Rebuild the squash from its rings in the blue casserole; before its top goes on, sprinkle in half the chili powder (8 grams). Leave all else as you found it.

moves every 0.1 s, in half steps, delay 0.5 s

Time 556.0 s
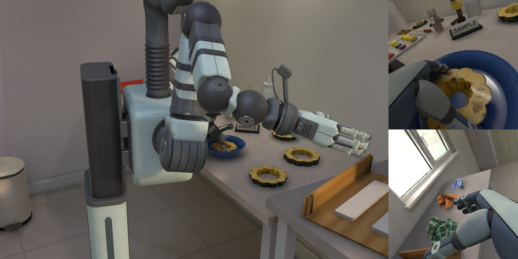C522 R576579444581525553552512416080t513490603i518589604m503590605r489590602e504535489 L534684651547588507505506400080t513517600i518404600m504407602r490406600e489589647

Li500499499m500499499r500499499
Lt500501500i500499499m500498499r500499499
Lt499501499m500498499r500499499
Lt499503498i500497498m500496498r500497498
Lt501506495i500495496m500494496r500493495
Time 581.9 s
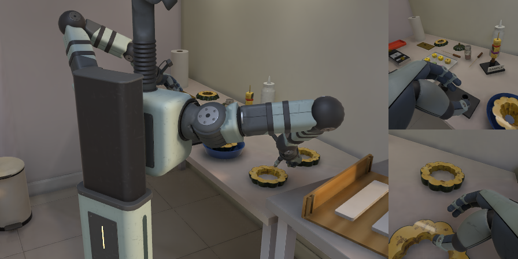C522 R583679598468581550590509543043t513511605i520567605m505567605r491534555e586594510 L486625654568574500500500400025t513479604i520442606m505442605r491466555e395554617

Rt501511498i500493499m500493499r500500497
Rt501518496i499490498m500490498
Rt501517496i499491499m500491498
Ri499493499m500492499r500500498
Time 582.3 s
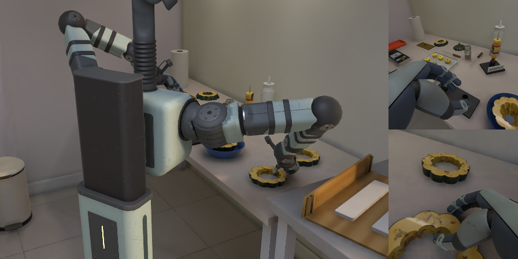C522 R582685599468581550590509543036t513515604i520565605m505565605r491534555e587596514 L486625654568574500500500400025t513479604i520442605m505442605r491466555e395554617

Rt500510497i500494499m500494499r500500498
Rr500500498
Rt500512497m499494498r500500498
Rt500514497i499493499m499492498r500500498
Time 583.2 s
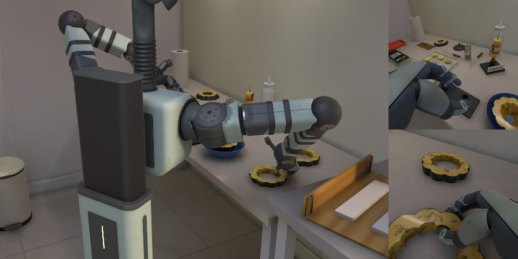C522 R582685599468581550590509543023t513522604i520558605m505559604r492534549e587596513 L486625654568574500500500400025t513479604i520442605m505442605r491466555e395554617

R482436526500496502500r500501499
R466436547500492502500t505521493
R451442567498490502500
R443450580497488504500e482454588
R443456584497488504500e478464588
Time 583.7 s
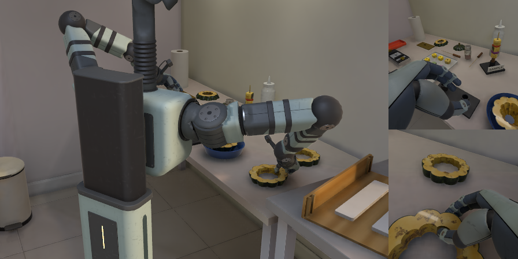C522 R582681599468581549590510543022t511522604i520557604m505558605r492536548e586593512 L486625654568574500500500400025t513479604i520442606m505442605r491466555e395554617

R441466584497488504500t506521493i499492498e472470591
R441472584497488504500
R443478580497488504500
R450484573499488504500
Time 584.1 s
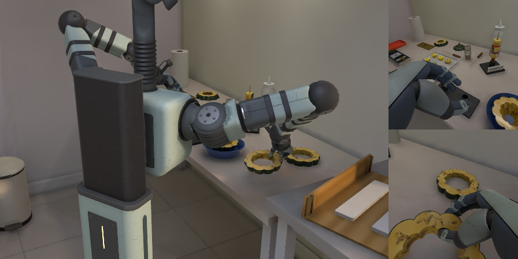C522 R574668611463581546587511549022t510522604i520556604m506558605r492536547e584583525 L486625654568574500500500400025t513479604i520442606m505442605r491466555e395554617

R463490553500492502500
R477494531500496502500t506522493
R490496511
R498496502
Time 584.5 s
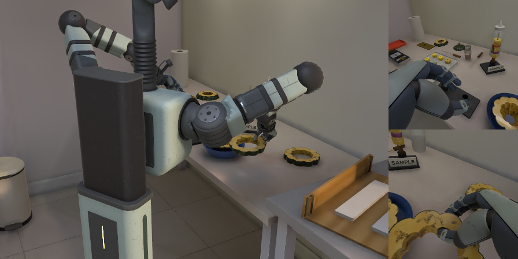C522 R562662628458581542582514556022t511522604i520556605m506558605r492536547e578578540 L486625654568574500500500400025t513479604i520442606m505442605r491466555e395554617

hold
hold
hold
hold
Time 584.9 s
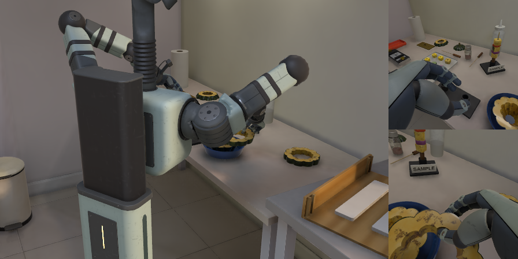C522 R554660640454580538578516561022t513522604i520556605m506558605r492536547e572577552 L486625654568574500500500400025t513479604i520442606m505442605r491466555e395554617

R501498496
hold
hold
hold
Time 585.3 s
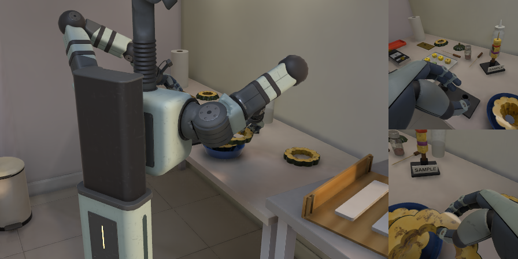C522 R554660641454580538578516561022t513522604i520556605m506558605r492536547e572577552 L486625654568574500500500400025t513479604i520442606m505442605r491466555e395554617

R495498507
R489500521498498500500
R478504539498496502500
R469506554496496501500
R465508559496496501500
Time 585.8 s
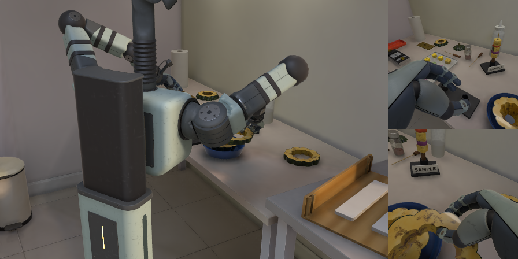C522 R554660640454580538578516561022t513522604i520556605m506558605r492536547e573577552 L486625654568574500500500400025t513479604i520442606m505442605r491466555e395554617

R465510557498496502500
R475518545498498500500
R483528530498498500500
R492532515
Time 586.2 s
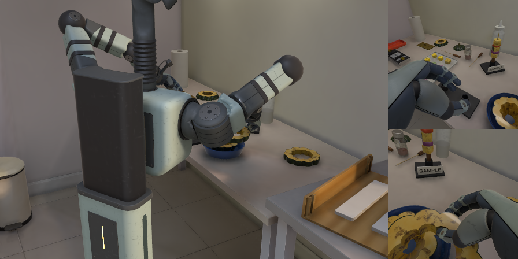C522 R550661649453581536576517562022t514522604i520556605m506558605r492536547e568579560 L486625654568574500500500400025t513479604i520442605m505442605r491466555e395554617

R497530504
R498524500
R500518498
R501510496
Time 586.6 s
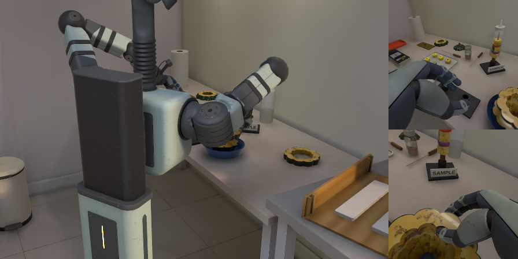C522 R543666659452581533575519564022t514522604i520557605m506558605r492536547e561584570 L486625654568574500500500400025t513479604i520442606m505442605r491466555e395554617

hold
hold
R500500498t502511497i499496499m499495498
Rt499500500i500499500m500499500
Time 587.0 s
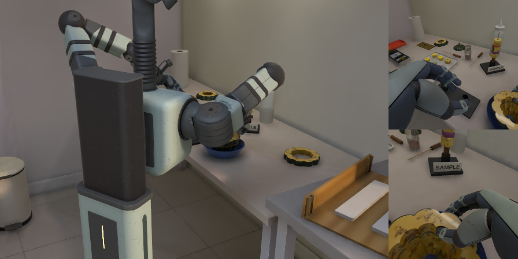C522 R543672660452581533575519564022t514522604i520557605m506558605r492536547e560588573 L486625654568574500500500400025t513479604i520442605m505442605r491466555e395554617

Rt500499500i500501500m500501500
hold
Rt501500500i500502500m500501500
Rm500502500
Rt500496499i500505500m500505500
Rt499494499m500505500r500499504
Rt499496500r500497505
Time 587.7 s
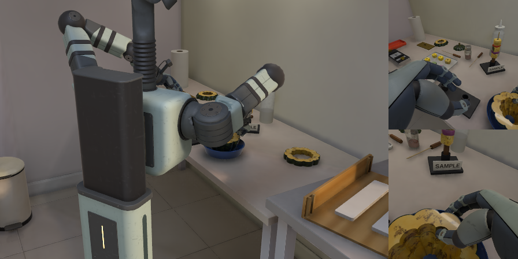C522 R543673660452581533575519564026t514519605i520557605m506558605r492536547e560588573 L486625654568574500500500400025t513479604i520442606m505442605r491466555e395554617

Rm500501500r500498506
R500492498r500499505
R500480498t499501500
R500466498m500500501r500500502
R503456496
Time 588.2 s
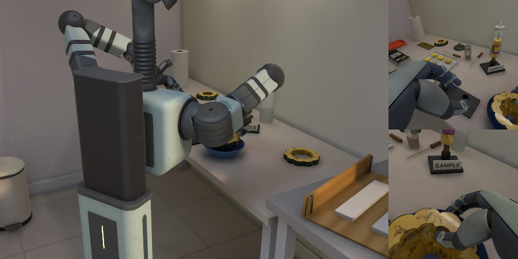C522 R543673660452581533575519564035t514515604i520563605m506564605r492535550e560588573 L486625654568574500500500400025t513479604i520442606m505442605r491466555e395554617

R515458492500504498500t500496500i499504500m500504500r500500501
R533472483502510498500
R557488474503516496500i500504500
R578494467503522494500e529500470
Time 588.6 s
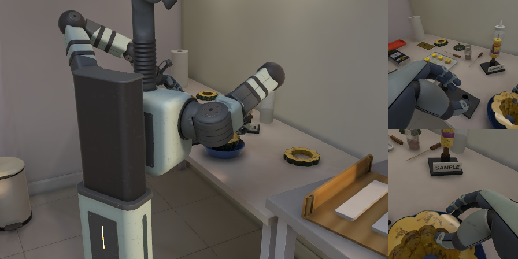C522 R543670660452581533575519564036t513515604i520563605m506564605r492534554e560587572 L486625654568574500500500400025t513479604i520442606m505442605r491466555e395554617

R589498463503526494500
R593500460503528494500
R595500460503528492500
R595502460503528492500
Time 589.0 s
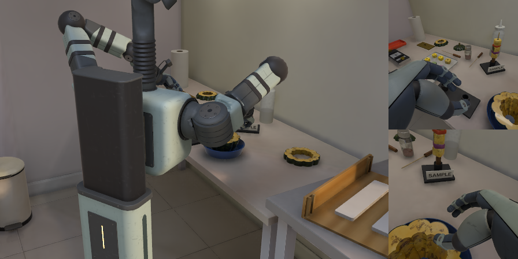C522 R551663657456582537579517558042t513512604i520567605m506567605r492534555e563581567 L486625654568574500500500400025t513479604i520442605m505442605r491466555e395554617

R595506460503528494500
R593508462503528494500
R593510462503528492500
R593512462503528492500
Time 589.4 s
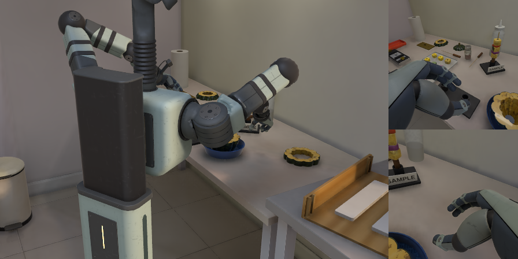C522 R569663650466582546589513543044t513511604i520567605m506568605r492534556e568581561 L486625654568574500500500400025t513479604i520442606m505442605r491466555e395554616

R591514461503528494500
R593514462503528494500
R589514463503528492500
R580514466503524492500
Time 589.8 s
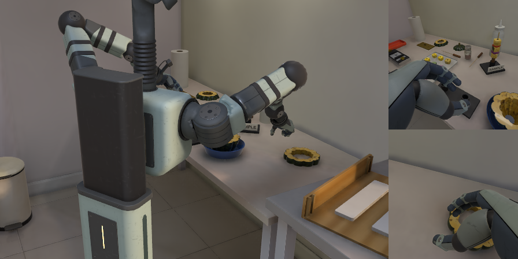C522 R590664642481582553597507523044t513511604i520567605m506568605r492534556e573582555 L486625654568574500500500400025t513479604i520442606m505442605r491466555e395554616

R563510473503520494500
R541506482500514498500
R520504491500506498500
R507500497
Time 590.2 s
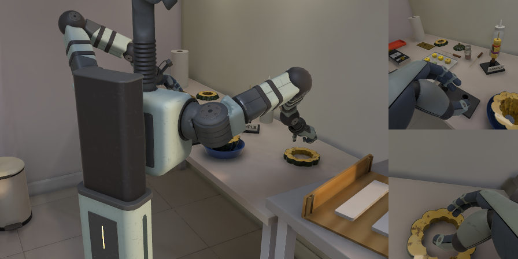C522 R614668633499581558600502500044t513511604i520567605m506568605r492534556e577587552 L486625654568574500500500400025t513479604i520442606m505442605r491466555e395554617

hold
hold
hold
hold
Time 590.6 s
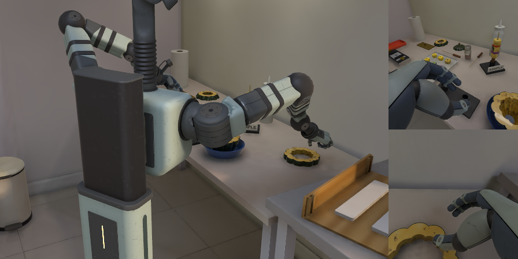C522 R625670629507581559599499489044t513511604i520567605m506568605r492534556e578590552 L486625654568574500500500400025t513479604i520442606m505442605r491466555e395554617

R496496499
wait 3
R499508504
R498520510
R499534518
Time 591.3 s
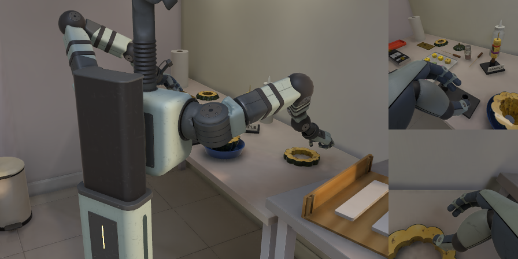C522 R625670629507581559599499489044t513511604i520567605m506568605r492534556e578590552 L486625654568574500500500400025t513479604i520442606m505442605r491466555e395554616

R501544520500502500500
R502544516
R501538508t500503500i500498500m500499500
R498530502t500501500i500499500
R498522500t500507499i499497500m500498500r500500499
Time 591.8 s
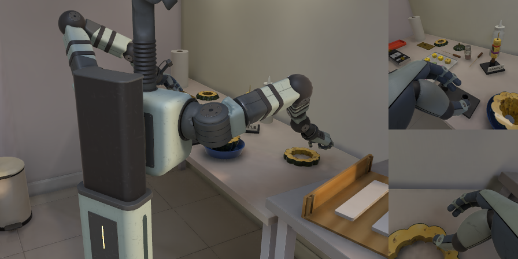C522 R625673631507581559599499489044t513511604i520567605m506568605r492534556e577594555 L486625654568574500500500400025t513479604i520442606m505442605r491466555e395554617

R500512498t500501500i500499500m500499500r500499500
Rt500501500r500500501
Rt500507499i500496500m499496499r500501500
Rt501512498i499494500m499494499r500500498
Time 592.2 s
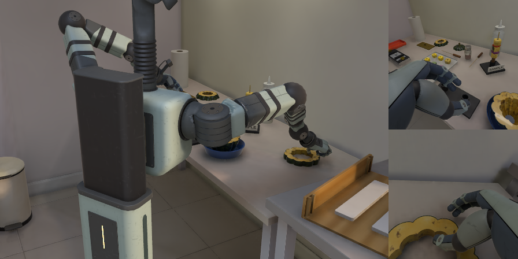C522 R625683634508581558599499488042t513512604i520567605m506568605r492534556e575601560 L486625654568574500500500400025t513479604i520442606m505442605r491466555e395554616

Rt501517496i499491499m500492498
Rt501516497i499492499m500492499r500500498
Rt501516496i500492499m500492499r500500498
R498500498r500500498
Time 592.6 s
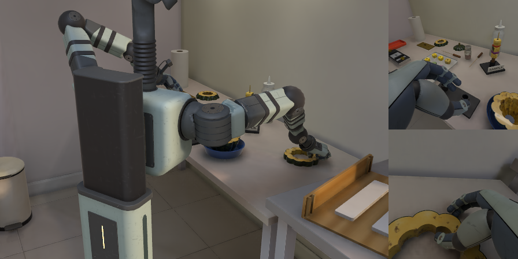C522 R625685635508581559599499488038t513515604i520565605m506566605r492533555e575603560 L486625654568574500500500400025t513479604i520442605m505442605r491466555e395554617

Rt501516495i499491498m500491498r500500498
R498500498t500517495m500490498r500500498
Ri499491498m500490497r500500498
Rr500501498
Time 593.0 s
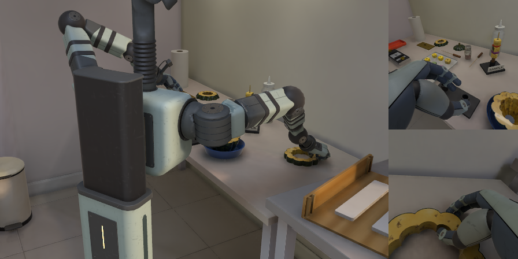C522 R625685635508581558599499489025t514522603i519559605m505561604r492534553e575603560 L486625654568574500500500400025t513479604i520442606m505442605r491466555e395554617

R498498498
R498488498
R498474500t500515496i499493498m500492498r500501498
R492450499500496500500t500512497i499495499m500494499
R478434499500490502500t502513497e510454473
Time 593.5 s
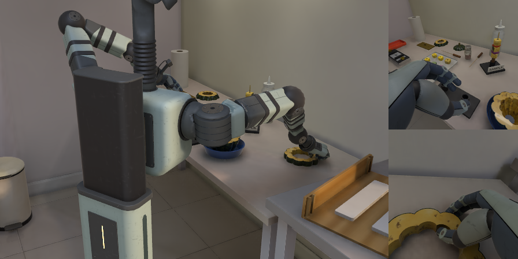C522 R625685634508581559599499488024t514523604i520558605m505560605r492534549e575603560 L486625654568574500500500400025t513479604i520442606m505442605r491466555e395554617

R454428499502482502500t504516496m499492498
R433432500502476502500t506518495i499495499m499491497
R419440500500470502500t506519494i499493498m499490497
R411450500497468504500
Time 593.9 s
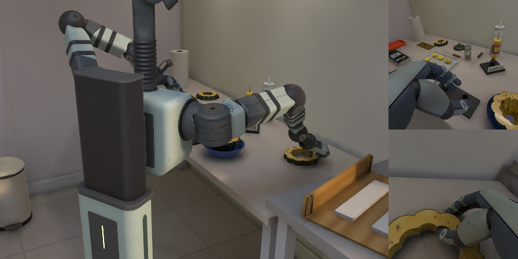C522 R624680634507581558599499490024t511521604i520557605m506560605r492536547e575598559 L486625654568574500500500400025t513479604i520442606m505442605r491466555e395554616

R405460500499468504500
R401468501499468504500
R401474501499470504500
R399478501499470504500
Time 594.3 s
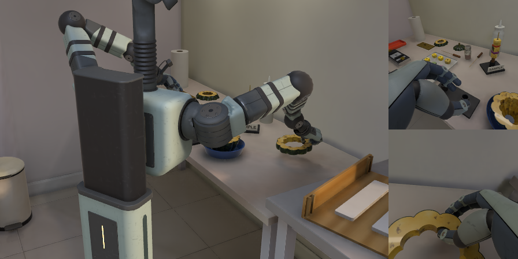C522 R611666634496581559600500507024t512522604i520558605m505560605r492536547e577586550 L486625654568574500500500400025t513479604i520442606m505442605r491466555e395554616

R397482500499470504500
R399486501499470504500
R407486502499472504500e495494505
R417488501499474504500
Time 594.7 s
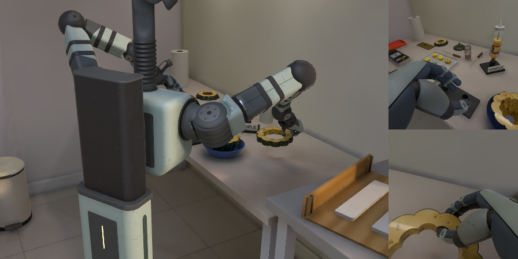C522 R589659635480581555595503530024t513522604i520558605m505560605r492536547e576578545 L486625654568574500500500400025t513479604i520442606m505442605r491466555e395554616

R441490499500482502500
R464492498500490502500
R484496498500494502500
R496498497
